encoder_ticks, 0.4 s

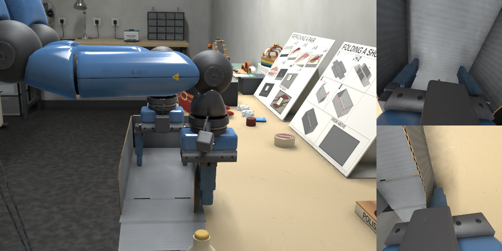R joints -2 25 66 0 -91 -88, 583 -199 829, 0 0 -100, 100 0 0, 0. L joints -23 18 74 0 -92 -67, 506 33 814, 0 0 -100, -100 0 0, 94. Torso joints 734. Camera 493 -896 1158, 7 96 -27, 100 -7 2
2026,2331,2797,2046,1017,1046,0,1784,2250,2889,2048,1004,1290,94,734

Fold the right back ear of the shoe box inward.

1991,2237,2939,2046,967,1080,0,1784,2250,2871,2047,1022,1289,94,733
